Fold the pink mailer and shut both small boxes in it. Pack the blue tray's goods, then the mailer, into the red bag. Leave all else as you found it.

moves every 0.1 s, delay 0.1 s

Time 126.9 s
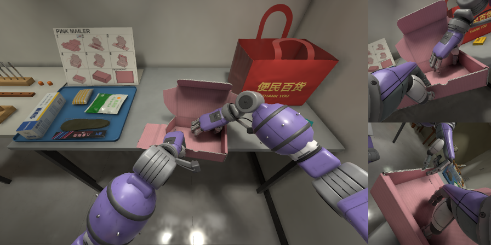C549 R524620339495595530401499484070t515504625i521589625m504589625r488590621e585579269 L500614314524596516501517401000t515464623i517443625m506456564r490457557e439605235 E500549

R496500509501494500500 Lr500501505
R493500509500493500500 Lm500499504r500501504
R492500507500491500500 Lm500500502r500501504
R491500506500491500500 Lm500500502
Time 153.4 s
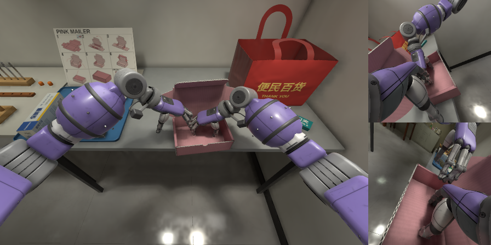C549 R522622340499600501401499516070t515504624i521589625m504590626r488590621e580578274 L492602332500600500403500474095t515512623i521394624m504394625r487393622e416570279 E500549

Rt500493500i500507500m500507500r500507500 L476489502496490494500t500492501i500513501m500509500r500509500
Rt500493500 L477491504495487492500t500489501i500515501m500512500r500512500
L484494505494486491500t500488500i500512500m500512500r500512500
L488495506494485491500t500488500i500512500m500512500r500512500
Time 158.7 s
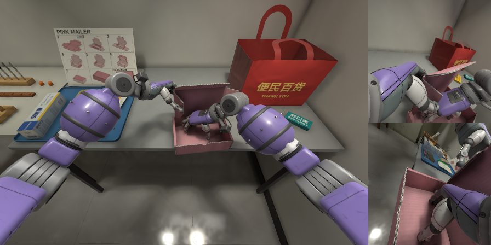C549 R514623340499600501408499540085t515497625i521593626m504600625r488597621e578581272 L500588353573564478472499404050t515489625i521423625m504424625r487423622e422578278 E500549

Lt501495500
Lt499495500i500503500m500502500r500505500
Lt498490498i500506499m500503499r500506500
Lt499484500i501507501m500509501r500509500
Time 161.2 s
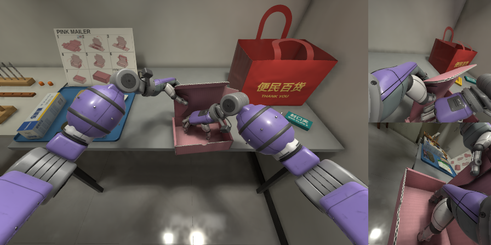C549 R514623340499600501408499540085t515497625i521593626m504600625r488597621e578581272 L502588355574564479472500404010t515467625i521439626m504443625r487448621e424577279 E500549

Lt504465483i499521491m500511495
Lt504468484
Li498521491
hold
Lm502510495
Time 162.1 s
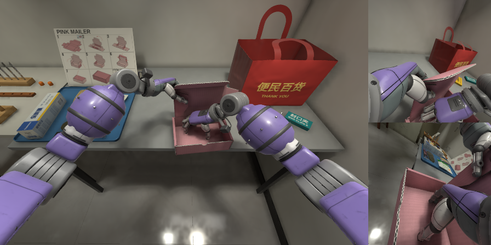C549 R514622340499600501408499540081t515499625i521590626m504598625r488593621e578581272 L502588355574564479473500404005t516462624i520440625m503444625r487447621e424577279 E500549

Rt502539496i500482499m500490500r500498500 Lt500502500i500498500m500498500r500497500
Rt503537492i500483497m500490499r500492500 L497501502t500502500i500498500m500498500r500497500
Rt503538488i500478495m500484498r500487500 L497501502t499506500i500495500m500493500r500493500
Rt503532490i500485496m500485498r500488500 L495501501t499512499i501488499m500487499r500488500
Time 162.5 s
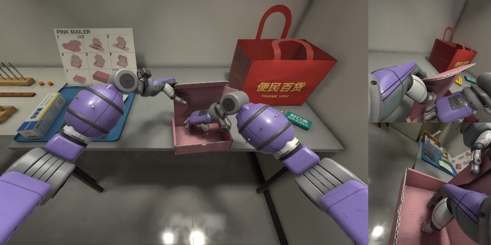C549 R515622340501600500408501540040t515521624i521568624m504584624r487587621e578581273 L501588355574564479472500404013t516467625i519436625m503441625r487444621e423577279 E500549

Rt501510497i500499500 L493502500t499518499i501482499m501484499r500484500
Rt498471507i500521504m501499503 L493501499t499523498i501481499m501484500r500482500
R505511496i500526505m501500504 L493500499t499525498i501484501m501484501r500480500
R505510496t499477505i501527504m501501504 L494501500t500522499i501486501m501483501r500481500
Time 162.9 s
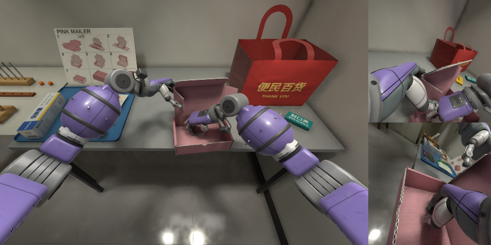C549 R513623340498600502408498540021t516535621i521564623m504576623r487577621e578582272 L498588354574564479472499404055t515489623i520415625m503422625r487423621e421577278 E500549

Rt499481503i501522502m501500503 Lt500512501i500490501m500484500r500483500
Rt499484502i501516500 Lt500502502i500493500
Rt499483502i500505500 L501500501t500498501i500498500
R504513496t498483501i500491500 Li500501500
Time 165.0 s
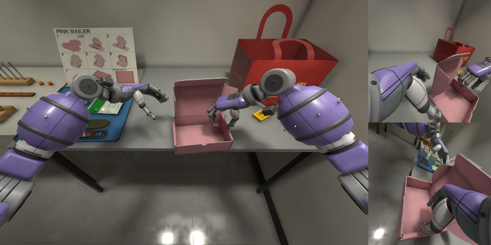C549 R537600337495600497410497544045t515517624i521577626m504577625r487577621e595572267 L478589344569569478467502405084t515503624i521404626m504403625r487403622e406576266 E500549

R521494511492514510500 L507503467508510512500
R519494511492514510500 L507504468508511512500
R519494511492514510500 L510505471508511512500
R519494511492514510500 L513506477508510512500
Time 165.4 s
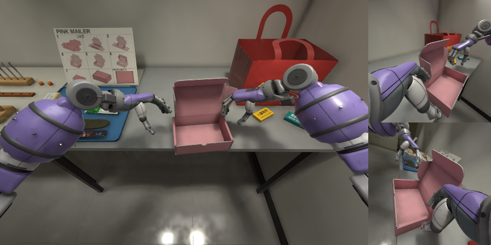C549 R547597341479597489422490562045t515517624i521577626m504577625r487577621e597571265 L481590329551583479452507412084t515503624i521404626m504403625r487403622e401575261 E500549

R520495511492515510500 L518506485508510512500
R520495511492514510500 L522508492508511512500
R520495511492514510500 L524509497508511512500
R519494510493514510500 L524509499508510511500
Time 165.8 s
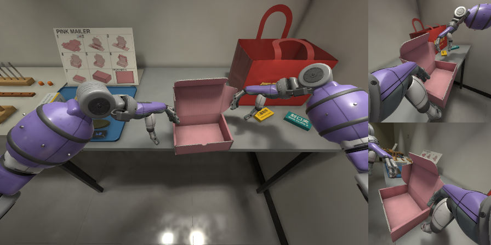C549 R555594345461590483439488578045t515517624i521577626m504577625r487577621e598570265 L487594322532593484438508422084t515503624i521404626m504403625r487403622e403575264 E500549

R519494510493514510500 L525509499508510511500
R519495510492514510500 L526509499508510512500
R515497513492514510500 L525509499508510512500
R512498517493514510500 L525510499508510512500
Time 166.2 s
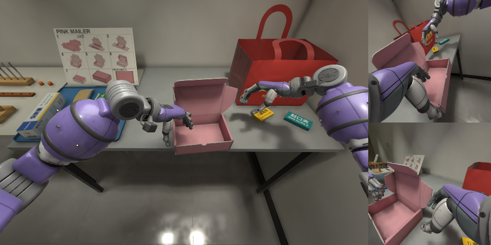C549 R563591350443581484459490591045t515517624i521577626m504577625r487577621e599570264 L498598321513599493426504433084t515503624i521404626m504403625r487403622e413576273 E500549

R506500523492514510500 L530509507506507508500
R500502528492514510500 L537508518
R492504536494512508500 L536512524
R485503543495509506500 L532519525500500500500
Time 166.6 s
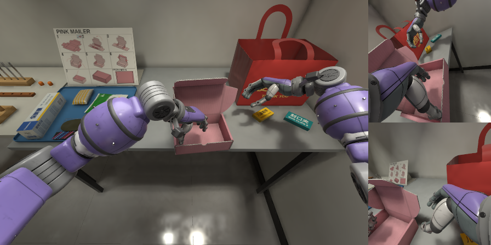C549 R565591359429569488480496598045t515517624i521577626m504577625r487577621e595569269 L510602325501600500419500441084t515503624i521404626m504403625r487403622e426576280 E500549

R486501532498505503500 L520529523
R493500514 L508539520
R499501502500501499500 L502538515e507507496
L500530511
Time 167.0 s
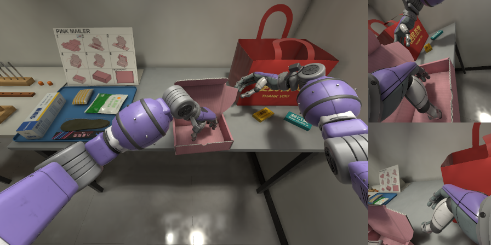C550 R560591372423564492489500599045t515517624i521577626m504577625r487577621e586564280 L520614335500600499419500442084t515503624i521404626m504403625r487403622e438578282 E500549

L499521508
L499518506
L498515503
Lt500498501m499496501
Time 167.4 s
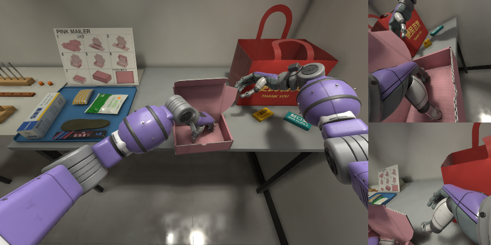C549 R560591372424564492489500599045t515517624i521577626m504577625r487577621e587564281 L521623339502600501419502442084t515505624i521404626m505406624r487403622e440579282 E500549

Lm499495501
Lt499496502m499494502
L495514500t499496501m499493502
Lt499495501m498492502
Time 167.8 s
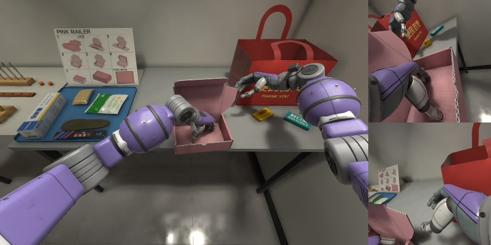C549 R560591372424564492489500599045t515517624i521577626m504577625r487577621e587564281 L521623340501600501419501442084t516506624i521404626m505408624r487403622e441579283 E500549

Lm498491502
R500501504 Lt498495500m498490501
Lm498489501
Lt498495500
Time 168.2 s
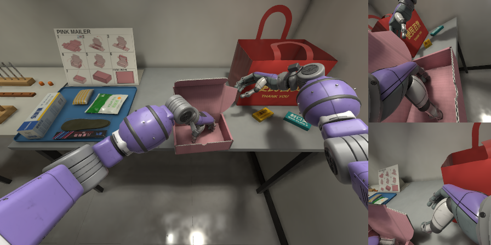C549 R560591373424564492489500599045t515517624i521577626m504577625r487577621e586564281 L521623340501600501419502442084t516505624i521404626m505407625r487403622e440579283 E500549

Lt498494501m497488501
Lt497494501
R497502502 Lm497488501
R486503502
R477504501 Lt497493501
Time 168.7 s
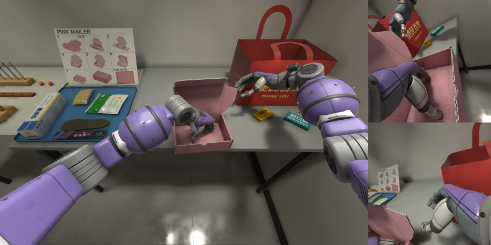C549 R560591373424564492489500599045t515517624i521577626m504577625r487577621e586564281 L521623340502600501419502442085t516505624i521404626m504404625r487403622e440580283 E500549

R478503496500497501500
R485502490500493501500 Lt496493501m498490500
R491501482500488500500 Lt496493501
R496500477500485500500t500499500 Lm499492500
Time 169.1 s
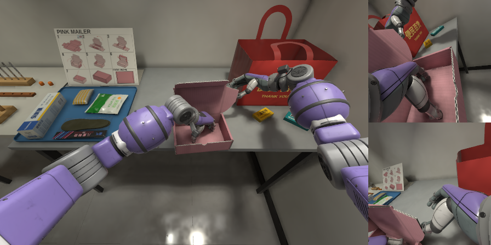C549 R551592370424564488484500599045t515517624i521577626m504577625r487577621e585568280 L521623340502600501419502441086t516504624i521404626m503402625r487403622e440580283 E500549

R496501476500482500500 Lt496492501
R493503478499482500500e501495502 Lt496493501i500499500
R488502479499486500500t500497501e503501497 Lt498493501i500501500m501500500
R483500480499491500500t501495501e504508491 Lt499489501i500504500m501503500
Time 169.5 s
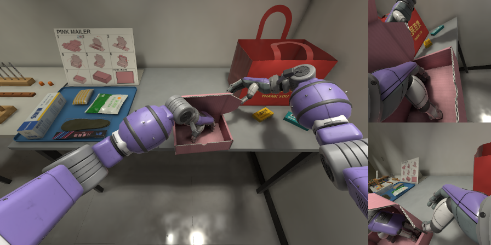C549 R549592359429564470461499592042t514520624i521577626m504577625r487577621e586567279 L521622340501600501419502441087t516505624i521403626m503400625r487403622e440579283 E500549

R477498485t502493501 Lt499488502i500505501m501504501
R473496492t503494501 Lt499489501
R472495501t504495501 Lt498490501i500502500m500503501
R473494508t505498501 Li500502500
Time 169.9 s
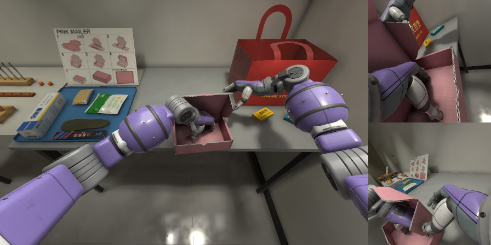C549 R540591352432565464453500588047t512515624i521577626m504577625r487577621e587571276 L521623340501600501419502441087t517505624i521405626m504401625r487403622e440579283 E500549

R475494515
R481495517t504502500 Lt498492501i500501500
R489498512t503504500 Lt498493501m500502501
Rt502505499 Lt498494501i500501500
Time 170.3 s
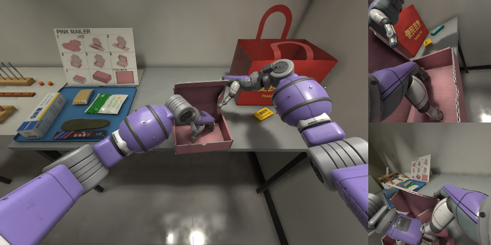C549 R530588357432564464453500588051t516512625i521577626m504577625r487577621e581569281 L521623340501600501419502441087t517506624i521405626m504401624r487403622e440579283 E500549

Rt500505499 Lt498495501i500499500
Rt499505499
Rt499511500i500489500m500490500r500490500 Lt498496501
Rt500516500i500491500m500492501r498491501
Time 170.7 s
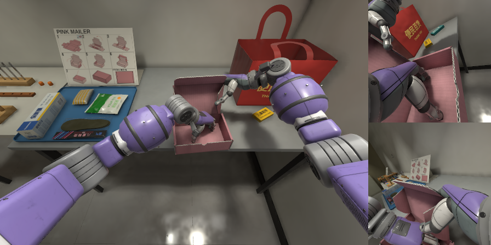C549 R529588358432564464454500589048t518515624i521578626m504577625r487577621e580569282 L521623340501600501419502441088t517506624i521405626m504401624r487403622e440579283 E500549

Rt499515500i500492500m500491501r499491500
Rt498511500m500490500r500490499 Lt498495501
Rt496505500m500490499r501489498 Lt498494501i500501500
Rt495503499m500488497r501490498 Lt498493501
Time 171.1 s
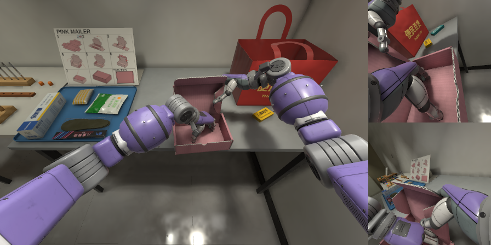C549 R528588358432564465454500589031t519524626i521574627m503567627r486565622e580569282 L521623340501600501419501441088t517506624i521404626m504401624r487403622e441579283 E500549

Rt500507499i500497500m501487495r501490498
Rt502510499m501487494r501492498
Lt498494501
hold
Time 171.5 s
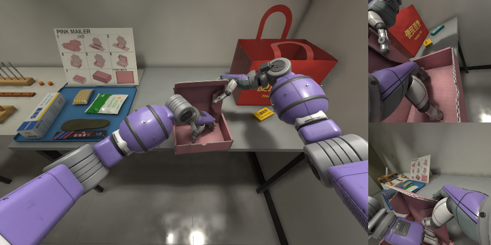C549 R529588358432564465454500589019t517528626i521569626m504556624r488552619e580569282 L521623340501600501419501441087t517506624i521405626m504401624r487403622e441579283 E500549

hold
Lt498495501
hold
Rt498504499i500492499m500505503r500502503
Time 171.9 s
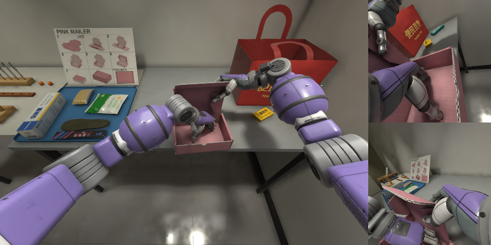C549 R529588358432564465454500589014t517532625i521568626m504553622r488550618e580569282 L521623340501600501419501441087t517506624i521405626m504401624r487403622e440579283 E500549

Ri500491499r500501503 Lt498494501
Ri500492499
Rt499505499i500498499m501500500r500503501
Rt501519494i499491497m500496498
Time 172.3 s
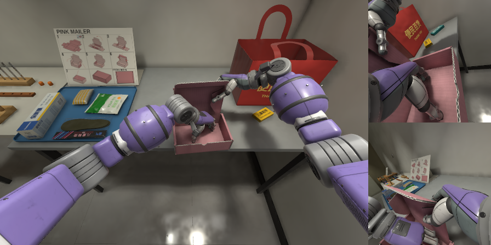C549 R529588358432564465454500589012t516533625i521562626m504558625r488551621e580569282 L521623340501600501419501441087t517506624i521405626m504401624r487403622e440579283 E500549

Rt503531486i499484493m500492496
Rt504534482i499479491m500490495
Rt504532483
Rt503531484i498479491r500499500
hold
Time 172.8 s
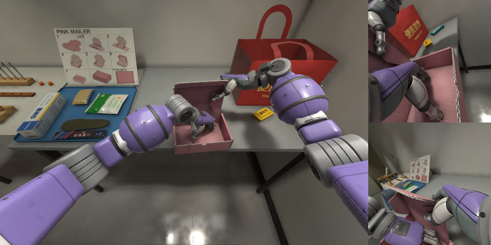C549 R529588358432564465454500589004t517539624i521561625m503556624r488554622e580569282 L521623340501600501419501441087t517506624i521405626m504401624r487403622e440579283 E500549

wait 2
R501500501t501516494i500489497m501495498
R502500501t501500500i501500500m500499500
R503500502t500499500i500501500m500501500r500501500
R503501502t500499500i500501500m500502500r500502500
R503501501t500499500i500502500m500502500r500503500
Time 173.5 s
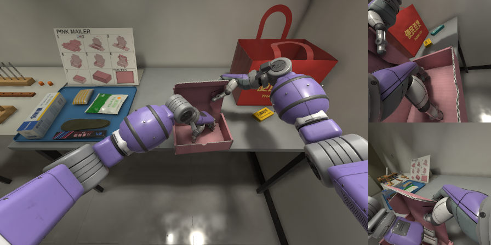C549 R529588358432564465454500589008t517537624i520562625m503557625r488554622e580569282 L521623340501600501419501441087t517506624i521405626m504401624r487403622e441579283 E500549

R503501501t500498500i500502500m500503500r500504500
R504501502t499490499i500508499m500508500r500508499
R506501502t498482499i501515499m500514500r500513500
R509502501t498476498i501522498m501515500r500516500
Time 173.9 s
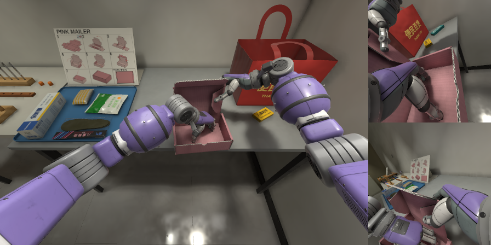C549 R531588358432564465454500589023t517529624i520569625m503564625r488561621e580568282 L521623340501600501419501441087t517506624i521405626m504401624r487403622e441579283 E500549

R510502501t498474498i501518500m501517500r500518501
R512501501i500507500
R515501501t500498501i500499501m500507500r500510500 L496511497
R521502501t500506502i500496501 L495494490
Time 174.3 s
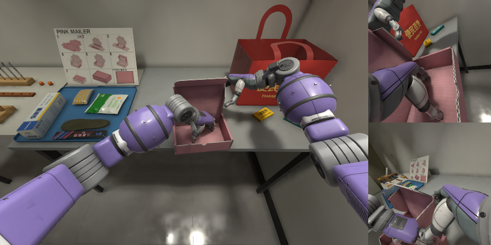C549 R536588358432564465454500589069t514502622i521588625m504583625r488581622e582568281 L521623340501600501419501441087t517506624i521405625m504401624r487403622e440579283 E500549

R528501500 L494473483t499494501
R536499499i500498500 L495455480t500497500i500501500m500503500
R540499499 L493453479500499499500t500503499i500498500m500501500
R527501499 L480460480498495497500
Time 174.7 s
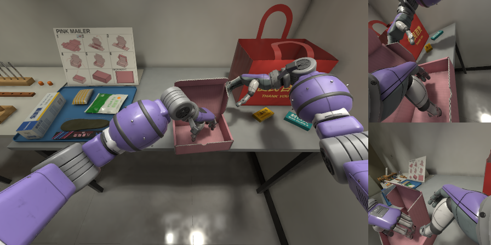C549 R549588357432564465454500589061t514508624i521584625m504584625r488585622e585565281 L519609332501600501419501441079t515499625i521405626m504403625r487403622e436578282 E500549

R509501500 L465470481496491494500e463496489
R500500500 L454479481495489492500
L449485482495487492500
L450489483495487492500
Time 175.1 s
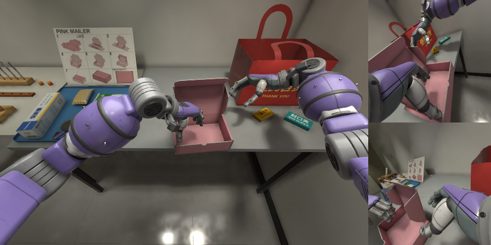C549 R554588357432564464454500589061t514508624i521584625m504584625r488585622e586562282 L503597324510599497428505430084t515503624i521403626m504403625r487403622e421576278 E500549

L450489483495487491500
L449488483495486491500
L449489483495487491500
L449489483495487491500
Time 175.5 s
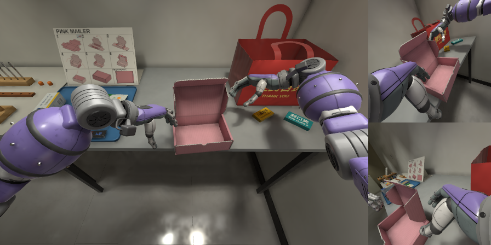C549 R554588357432564464454500589061t514508624i521584625m504584625r488585622e586562282 L482592317525597494445509417084t515503624i521403626m504403625r487403622e401575262 E500549

L454490484495488492500
L471494490497492495500
L490498497
hold
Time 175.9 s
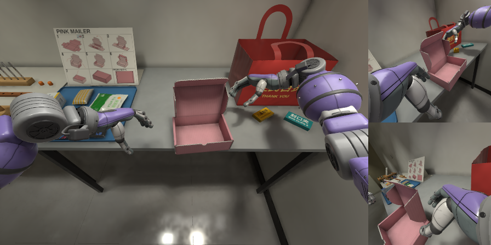C549 R554588357432564464454500589061t514508624i521584625m504584625r488585622e586562282 L467589312535593494459509409084t515503624i521403626m504403625r487403622e385565245 E500549

hold
hold
hold
R500500499 L500500499
L500500498
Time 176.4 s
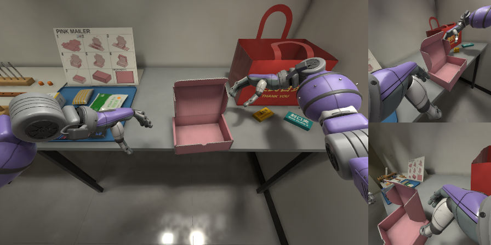C549 R554588357432564464454500589061t514508624i521584625m504584625r488585622e586562282 L466589312535593493459509409084t515503624i521403626m504403625r487403622e385565245 E500549

R500500499
hold
hold
hold
R514502500500506496500t501495500i500506500m500506500r500506500
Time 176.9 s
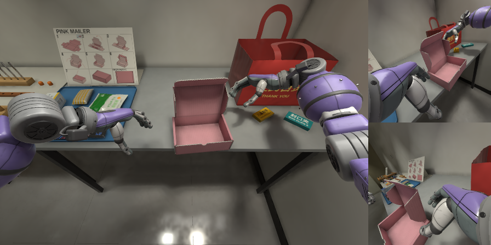C549 R554588357432564464454500589061t514508624i521584625m504584625r488585622e587562281 L466589312535594493459509409084t515503624i521403626m504403625r487403622e385564244 E500549

R528505500499511491500t501491500i500510500m500510500r500510500
R533506499498513489500i500508500 L501500500
R532506500498514489500t500496500
R532506500499514489500
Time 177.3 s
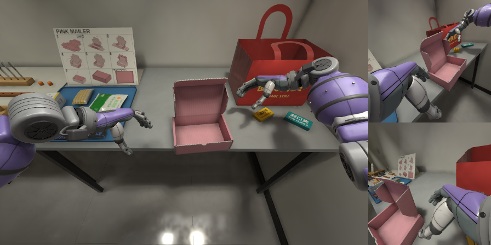C549 R564590357435571472466506594077t515501625i521593625m504593625r488593622e593563276 L466589312535594493459509409084t515503624i521403626m504403625r487403622e384564244 E500549

R532506500499514489500e520496483
R532506500499514489500
R532505500499514489500
R532506500498514489500
